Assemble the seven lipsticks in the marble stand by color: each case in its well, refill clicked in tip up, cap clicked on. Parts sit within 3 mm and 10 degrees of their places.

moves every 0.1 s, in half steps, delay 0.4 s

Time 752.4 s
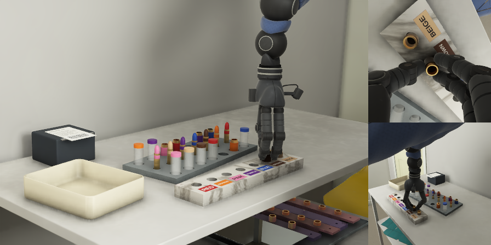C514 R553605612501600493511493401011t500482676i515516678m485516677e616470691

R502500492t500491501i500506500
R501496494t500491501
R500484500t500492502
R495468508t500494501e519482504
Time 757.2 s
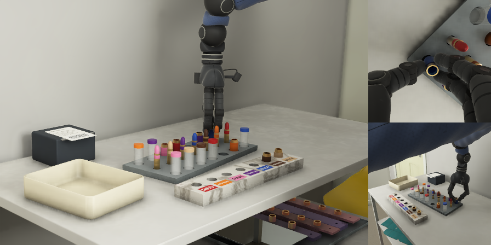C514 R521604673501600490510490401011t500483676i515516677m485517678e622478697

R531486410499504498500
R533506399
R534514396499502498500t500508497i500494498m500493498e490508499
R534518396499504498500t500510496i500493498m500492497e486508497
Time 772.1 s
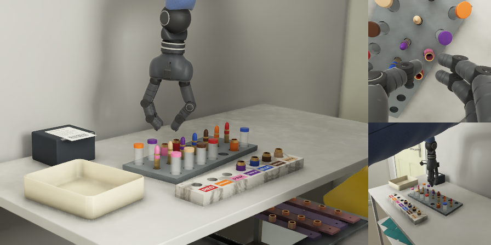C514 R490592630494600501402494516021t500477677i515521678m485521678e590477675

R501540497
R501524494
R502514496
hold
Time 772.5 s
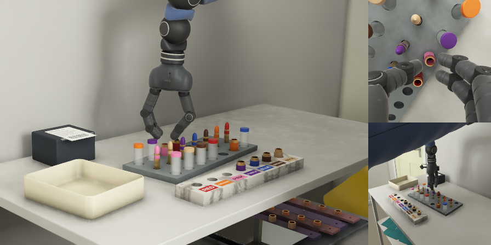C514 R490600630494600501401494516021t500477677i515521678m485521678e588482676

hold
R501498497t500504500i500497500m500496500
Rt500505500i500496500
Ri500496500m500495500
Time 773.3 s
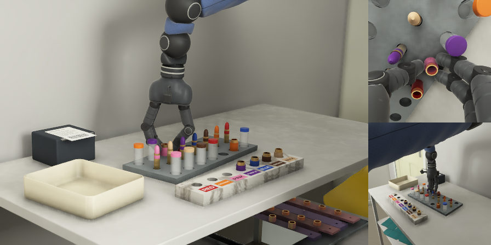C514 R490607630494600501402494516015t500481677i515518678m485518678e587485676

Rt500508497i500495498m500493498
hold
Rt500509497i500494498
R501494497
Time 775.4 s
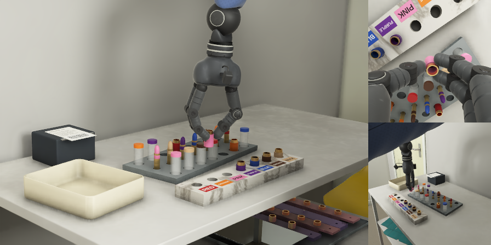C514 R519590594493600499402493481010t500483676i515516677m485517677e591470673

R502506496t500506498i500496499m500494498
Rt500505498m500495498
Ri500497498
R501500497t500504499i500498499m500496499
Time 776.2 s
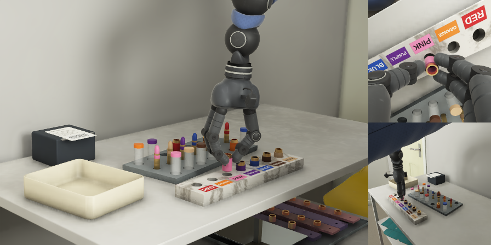C514 R527599584493600498404493472011t500482676i515516677m485517678e586475670

R502512499
R501516497t500503499i500498499m500497499
R501516497t500501500i500499500m500499500
R499510498t500499500i500501500m500501500
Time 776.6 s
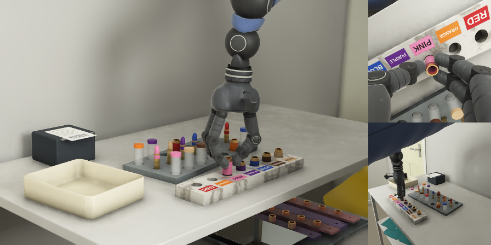C514 R527602583494600498404493472012t500483676i515516678m485517678e585477670

R499504498t500498500i500502500m500502500
R498500497t500497500i500504500m500503500
R497500495t500496500i500505500m500504500
R497500495t500492500i500507500m500507500
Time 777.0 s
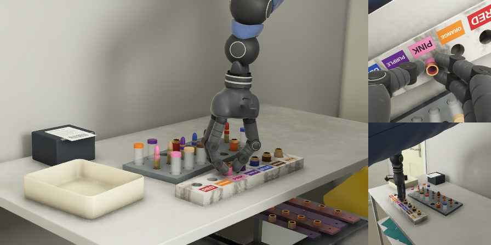C514 R527605584494600498404493472013t500482677i515517678m485518678e584479670

R497500495t500491500i500505500m500505500
R498496497t500492500
R500484500t500493501
R503470508t500497501
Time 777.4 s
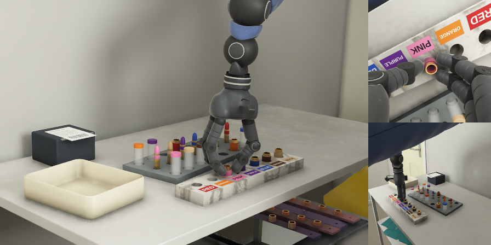C514 R526605583494600498404493472020t500479676i515521678m485521678e584480670

R507460531t500502500e535476525
R512458556e552476541
R514464579t500503500e565484554
R515476592t500504500i500497500m500496500e568494556
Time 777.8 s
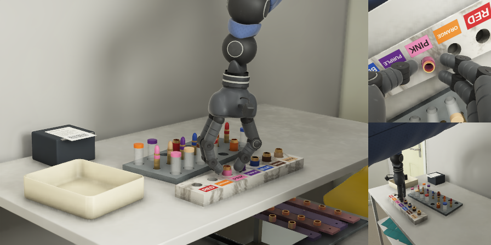C514 R526604584494600498404493472032t500470676i515525678m485525678e584479670

R516484596500502500500t500505500i500496500e573496556
R515486595t500506498i500496499m500495498e573496553
R515484595t500502500i500498500m500499500
R516484596t500505499i500497499m500495499
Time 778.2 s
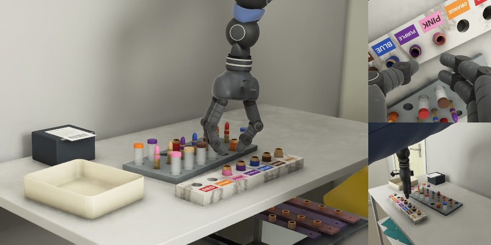C514 R528596597493600498404493472030t500473677i515525678m485525678e594474678

R517486598502502499500t500498501i500501501m500501501
R517486595t500499501i500500501e566500537
R516488589i500501501
R514490579m500501500
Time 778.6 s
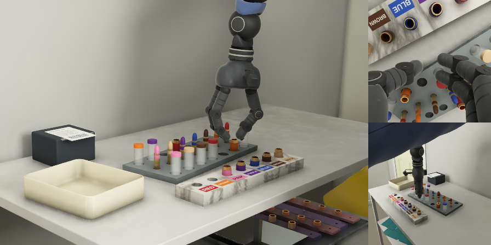C514 R532594618493600497404493472021t500478676i515521677m485521678e610473689

R510498557
R506504536
R502506515
hold
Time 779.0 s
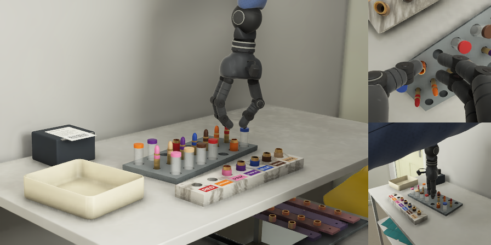C514 R535592638494600497404493473021t500477677i515521678m485521678e625473697

hold
R502496496502500499500
hold
R501498497
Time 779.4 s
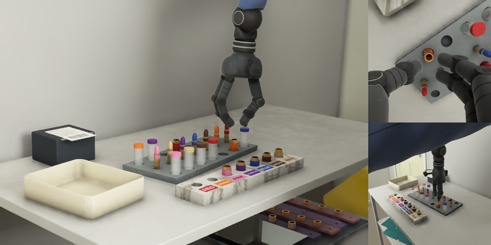C514 R536593645494600498404493473021t500477677i515521678m485521678e630475700

R499510498
R502524499e498514504
R502540499e493520504
R501546497
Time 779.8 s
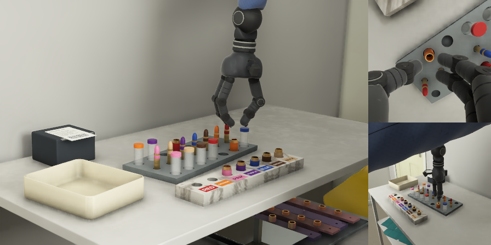C514 R537593645494600498404494473021t500477677i515521678m485521678e630475700

R501546497
R501540497
R503526498
R502514496
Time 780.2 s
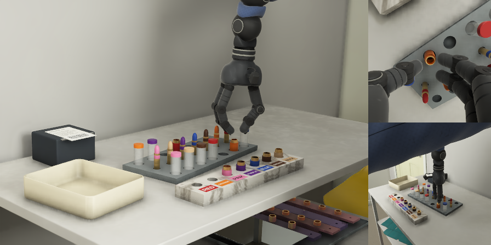C514 R537599645495600498404494473021t500477677i515521678m485521678e629477700

R501504497
hold
hold
Rt500505500i500495500m500496500
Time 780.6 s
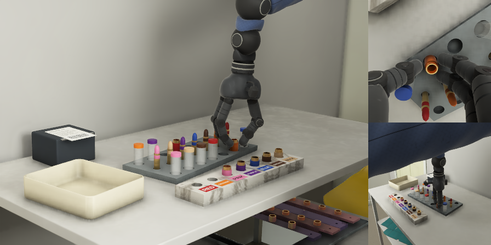C514 R537607645495600498404494473021t500477677i515521678m485521678e626482701

Rm500495500
R501498497i500495500m500495500
Rt500505498i500496499m500496499
Rt500509496i500494497m500494497
hold
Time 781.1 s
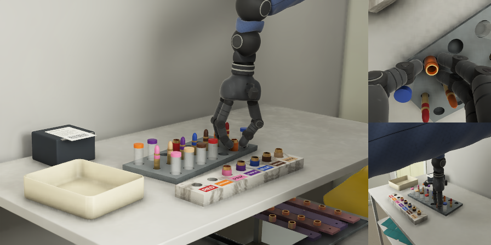C514 R536607645494600498404494473020t500478677i515521678m485521678e626483701

Rt500508497i500495498m500494498
Rt500509497i500494498m500493498
Rt500511496i500492498m500491497
hold
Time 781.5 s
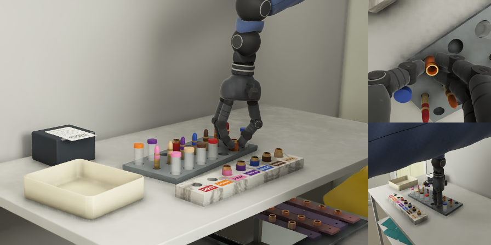C514 R536608645494600498404494473012t500482676i515516678m485517678e626483701

R501494497
R501480497t500509496i500493497m500492497
R501462494t500508497i500494498e508480497
R498444482m500493498e501470490
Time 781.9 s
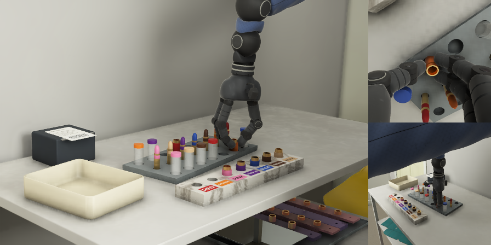C514 R536608645494600498404494473010t500483676i515516677m485517678e626483701

R493438462i500495498e490468485
R484452432t500507497e465474475
R476470409e443482465
R475488396t500507498m500494498e430490459
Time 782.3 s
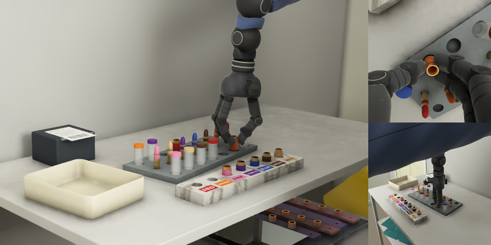C514 R536604645494600498404494473010t500483676i515516678m485517678e627481701

R475496393e427500459
R475498393e427500456
R475500396498498501500t500507497e430500452
R474500394t500506497i500496498e429502448
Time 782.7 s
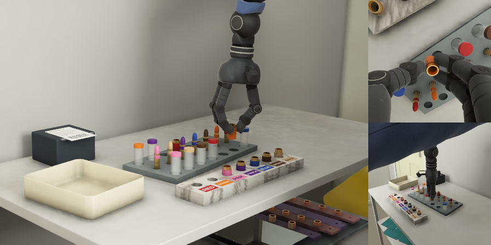C514 R533594633494600499404494473011t500483676i515516678m485517678e620474695

R475500393t500506498i500497499m500495498e428506446
R475500393t500505498e428506441
R474502394t500507498i500495499m500494498e431506439
R477508399e436510439
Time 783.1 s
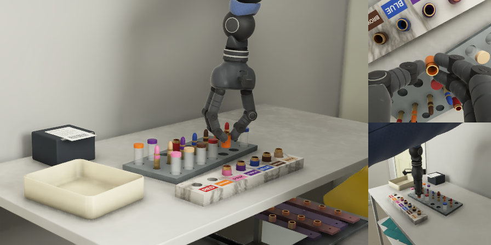C514 R527594611494600498404494473011t500483676i515516678m485517678e604473685

R479510410499498503500e443512443
R486514436i500496498
R494520464t500506498m500495499
R500514486t500505498i500497499m500496499
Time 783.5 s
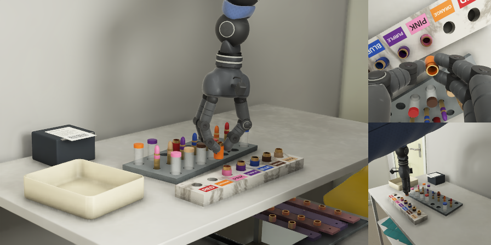C514 R522595589494600498404494472011t500483676i515516678m485517678e588473671

R500504496t500504498
hold
R501498497i500497499
hold
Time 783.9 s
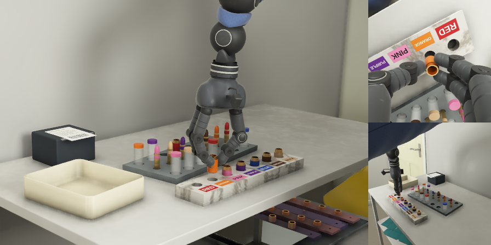C514 R518599575493600498404493472011t500483677i515516678m485517678e578475662

R502504499t500505498m500495498
R502510499t500506498i500496499
R502512499
R501510497m500495498
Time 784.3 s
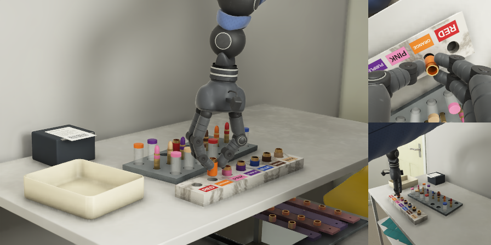C514 R518599574493600498404493472011t500483676i515516678m485517678e578476662

R501514497
R502518496t500504499i500497499m500496499
R501516497t500502500i500499500m500499500
R501508497t500499500i500501500m500501500
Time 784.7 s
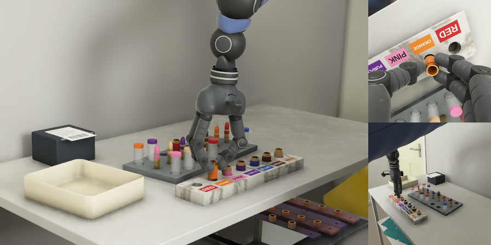C514 R518601574493600498404493472011t500483676i515516678m485517678e577478662

R499502498t500498500i500502500m500502500
R498500497t500496500i500504500m500503500
R495500496t500495500i500504500m500504500
R495500496t500491500i500508500m500507500
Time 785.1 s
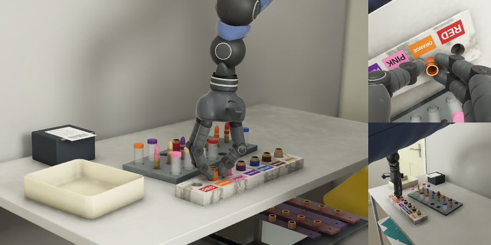C514 R518605574493600498404493472012t500482677i515516678m485517678e576480662

R495500496t500491500i500506500m500505500
R498496497t500491501
R500480500t500493501
R498464508t500495501e514478508
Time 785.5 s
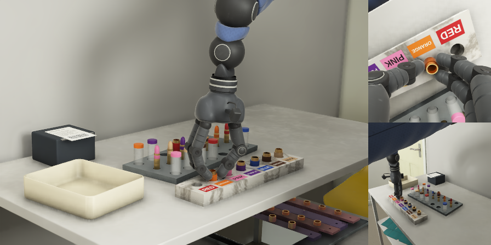C514 R518605574493600498404493472018t500480676i515520678m485520678e576481662

R490452532t500501500e528468518
R482452561t500503500
R474462587500502500500
R472476598t500503500i500496500m500496500
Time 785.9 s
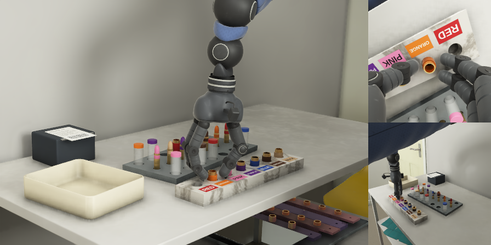C514 R517604574493600498404493472032t500471676i515525678m485525678e576480661

R469486605t500505500e539498539
R470488603502500499500t500501500i500499500m500499500e535496533
R469488602t500506498i500495498m500495498e534498531
R469488602t500502500i500499500m500499500e530504529
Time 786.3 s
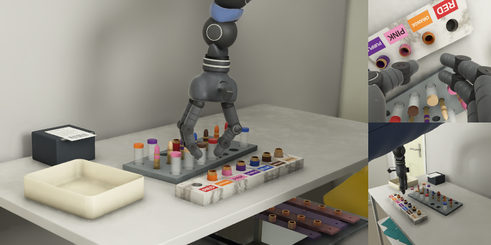C514 R513595586493600498404492472031t500472676i515526678m485525678e584474668

R469488605503502501500t500504499i500496499m500496499e529502527
R470488603t500507498i500494498m500494498e523504521
R472490598t500499501i500501501m500501501e521502518
R472492591i500503501m500503501
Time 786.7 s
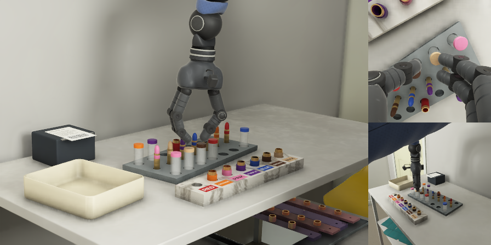C514 R507593608494600497404493472024t500476676i515522678m485522678e592473675

R480498567
R488508541
R493506516
R499500503
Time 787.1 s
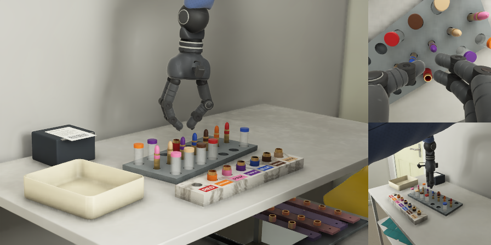C514 R501592631494600498404494473013t500481675i515517677m485517677e598473681

hold
hold
hold
hold
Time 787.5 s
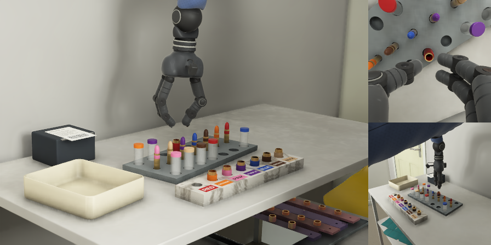C514 R498593641494600498404494473021t500477677i515521678m485521678e600475682

R500498496
hold
hold
hold
R502510496
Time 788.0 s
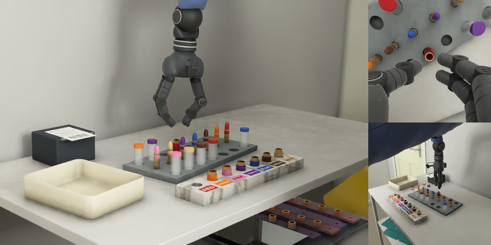C514 R498593641494600498404494473021t500477677i515521678m485521678e600474682

R501524494
R501540497
R499548498e486530500
R501548497e486528500
R501540497
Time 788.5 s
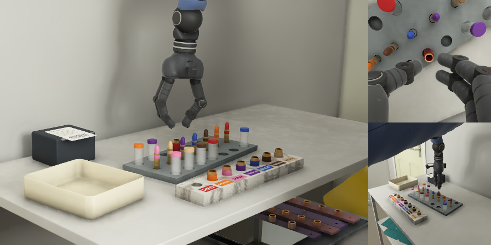C514 R498594641494600498404494473021t500477677i515521678m485521678e599475682

R502526499
R502514499
R501504497
hold
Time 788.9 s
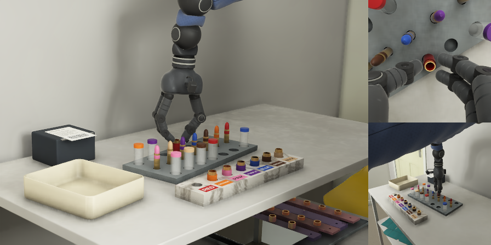C514 R498604641494600498404494473021t500477677i515521678m485521678e597480682

hold
Rt500505500i500495500m500495500
hold
Rt500505500i500495500m500495500
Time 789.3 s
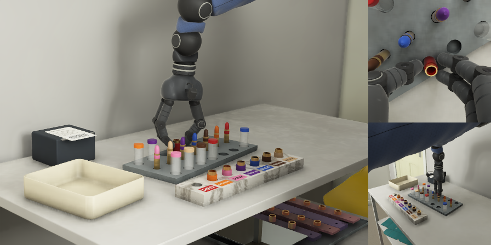C514 R498608641494600498404494473021t500477677i515521678m485521678e597483683

Rt500505498i500497499m500496499
Rt500510496i500494497m500493497
Rt500510495i500494497m500492496
Rt500509497i500494498m500491497
Rt500506498i500497500m500492498
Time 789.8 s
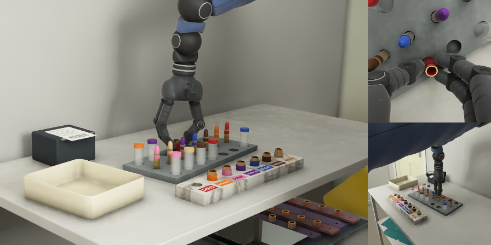C514 R498608641494600498404494473014t500481677i515517678m485518678e597483683

Rt500507498
Ri500497499m500492497
R501488497t500506498
R501470497t500505498i500498499m500494498
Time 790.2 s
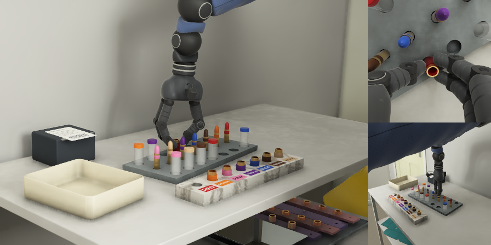C514 R498608641494600498404494473010t500483676i515514677m485518678e597483683

R502444496t500505498i500499499
R504420495t500504498i500499500e508458490
R505416478i500499500e505454485
R508428448e494464480
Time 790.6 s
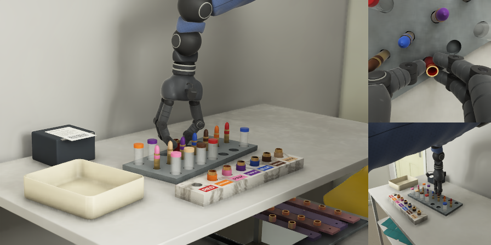C514 R498607641494600498404494473010t500483676i515514677m485517678e597483683

R512454422t500505498e484480479
R514476402e474490474
R516494393i500498499e468498471
R517504388e464504468
